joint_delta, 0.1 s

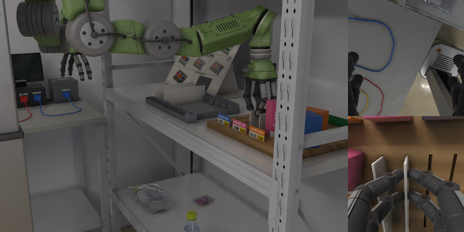R joints 5 7 65 32 43 -128 -50, 577 -256 61, 0 -6 -100, -1 100 -6, 1, tips 18 -8 148, 18 9 147, -18 9 148, -18 -9 147. L joints 65 -33 88 57 58 -145 102, 238 525 81, 0 0 -100, 32 -95 0, 126, tips 18 74 147, 18 -74 147, -18 -74 147, -18 74 147. Torso joints 821. Base. Camera -166 -1137 359, 45 85 -27, 89 -46 -1

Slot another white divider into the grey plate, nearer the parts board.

R500501499500500501500499t500514492i500480489m500479489r500519490 B500500500
